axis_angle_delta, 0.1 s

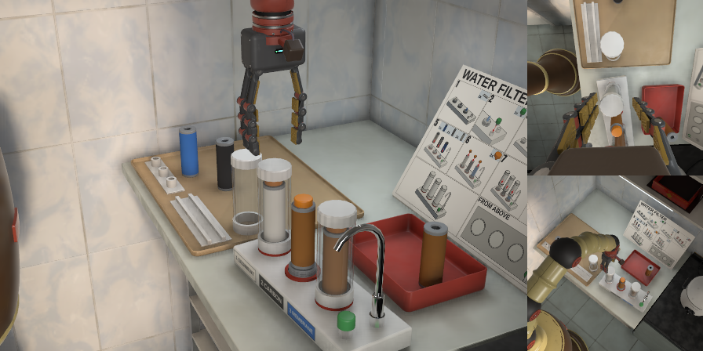R 613 89 1037, 0 1 -100, 99 16 0, 68. Base. Camera 329 -956 1471, 22 88 -42, 97 -25 -1

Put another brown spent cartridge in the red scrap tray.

position: 0.9 -5.3 0.0; rotation: -0.98 -0.15 0.12 0.5
base: 0.0 0.0 0.0
